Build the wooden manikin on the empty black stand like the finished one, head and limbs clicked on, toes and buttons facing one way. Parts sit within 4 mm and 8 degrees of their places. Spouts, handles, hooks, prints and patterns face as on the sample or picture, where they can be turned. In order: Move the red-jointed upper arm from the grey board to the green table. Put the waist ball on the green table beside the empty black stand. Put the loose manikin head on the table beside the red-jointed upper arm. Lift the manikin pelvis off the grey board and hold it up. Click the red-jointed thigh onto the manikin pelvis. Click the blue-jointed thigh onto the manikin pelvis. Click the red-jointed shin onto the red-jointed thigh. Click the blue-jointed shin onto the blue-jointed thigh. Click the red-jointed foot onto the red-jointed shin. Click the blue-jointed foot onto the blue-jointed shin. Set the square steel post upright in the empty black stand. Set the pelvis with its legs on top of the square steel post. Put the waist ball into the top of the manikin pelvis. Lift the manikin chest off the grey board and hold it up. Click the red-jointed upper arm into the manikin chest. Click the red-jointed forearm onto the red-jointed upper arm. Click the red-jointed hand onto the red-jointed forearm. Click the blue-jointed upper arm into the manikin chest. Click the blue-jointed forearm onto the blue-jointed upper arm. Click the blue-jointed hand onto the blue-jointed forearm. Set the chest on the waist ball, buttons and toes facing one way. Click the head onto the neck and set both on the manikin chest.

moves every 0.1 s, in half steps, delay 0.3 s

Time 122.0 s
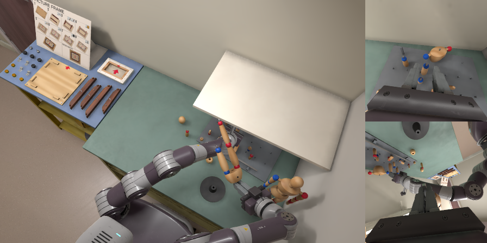C564 R546743307453557567414488450007e508699250 L565794388544564564582501443035e481733322

L507510512
hold
L498498501
hold
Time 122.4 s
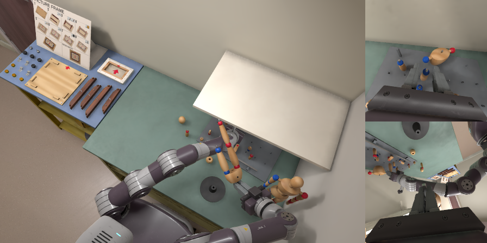C564 R546743307453557567414488450007e508699250 L568799392543564563582501443035e484741325

hold
L497498499500500500465
hold
hold
hold
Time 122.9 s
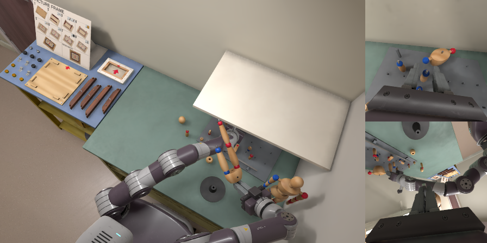C564 R546743307453557567414488450007e508699250 L569799393544564564582501443035e484742326

L497490499
L497478499
L497466499
L497458499
